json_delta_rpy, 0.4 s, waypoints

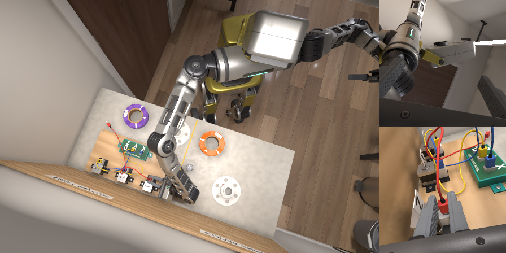R 398 -504 78, -47 -80 -38, -85 52 -3, 16. L 213 363 413, -11 -97 23, 32 19 93, 110. Base. Camera 423 -321 1187, -20 4 -98, 21 98 -1

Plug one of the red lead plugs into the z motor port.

{"right": {"position": {"x": 0.0, "y": 0.4, "z": -16.8}, "rotation": {"roll": 0.2, "pitch": 0.0, "yaw": 0.0}, "grip": 0.00}, "left": {"position": {"x": 0.3, "y": -0.2, "z": -0.1}}, "base": {"forward": -0.1, "left": 0.0, "turn_left": 0.0}}
